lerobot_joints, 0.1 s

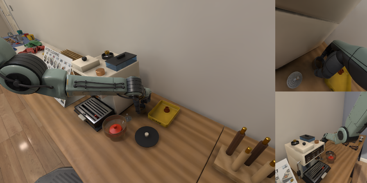R joints 46 26 50 38 -58 -72, 571 -342 775, 3 1 -100, 98 17 3, 33, tips 20 19 149, 20 89 150, 8 53 78, -14 50 69. Torso joints 757. Camera 82 -630 1309, 68 42 -60, 49 -87 -6
{"j1.pos": 46.5, "j2.pos": 25.7, "j3.pos": 49.7, "j4.pos": 38.2, "j5.pos": -58.3, "j6.pos": -72.1, "grip.pos": 29, "thumb_x.pos": 19.7, "thumb_y.pos": 18.8, "thumb_z.pos": 148.7, "index_x.pos": 19.6, "index_y.pos": 89.3, "index_z.pos": 149.8, "middle_x.pos": 7.8, "middle_y.pos": 52.8, "middle_z.pos": 77.7, "ring_x.pos": -13.5, "ring_y.pos": 49.9, "ring_z.pos": 69.4, "t1.pos": 757.2}

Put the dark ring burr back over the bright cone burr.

{"j1.pos": 46.4, "j2.pos": 23.9, "j3.pos": 57.2, "j4.pos": 36.2, "j5.pos": -62.5, "j6.pos": -67.6, "grip.pos": 16, "thumb_x.pos": 20.5, "thumb_y.pos": 34.2, "thumb_z.pos": 146.5, "index_x.pos": 21.7, "index_y.pos": 73.3, "index_z.pos": 146.8, "middle_x.pos": 7.8, "middle_y.pos": 53.3, "middle_z.pos": 76.6, "ring_x.pos": -13.5, "ring_y.pos": 50.3, "ring_z.pos": 68.5, "t1.pos": 757.3}
